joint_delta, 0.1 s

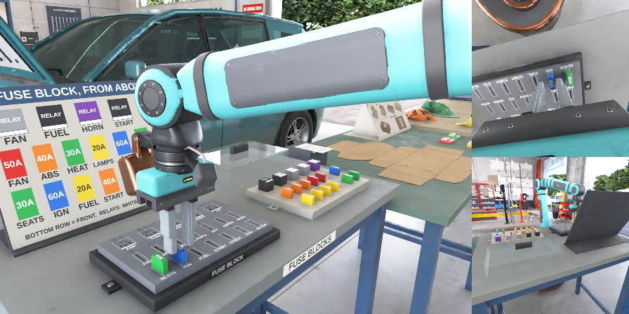R joints 0 -18 120 0 78 11, 465 0 68, 0 0 -100, 18 98 0, 24. Camera 123 389 354, 51 -81 -28, -85 -53 1

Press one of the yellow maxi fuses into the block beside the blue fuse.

R560491485500524440500
